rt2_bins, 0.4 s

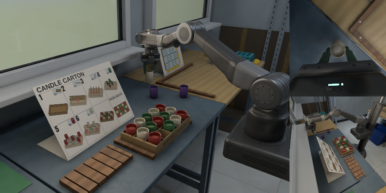R 794 -282 107, 7 -6 -100, -70 -72 -1, 48. Base. Camera -53 966 625, 53 -74 -41, -81 -58 1

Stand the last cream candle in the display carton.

0 91 172 162 128 128 128 161 128 128 128
